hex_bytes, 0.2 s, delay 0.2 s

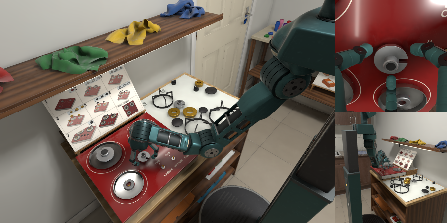R -151 741 529, 0 100 0, 45 0 -89, 68, tips 0 -42 153, 37 21 153, -37 21 152. Base. Camera 834, -4 67 74, 100 6 0

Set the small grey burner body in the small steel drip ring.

800800800800800800A0280086A80179F7CB7FF85E7C4801800800800
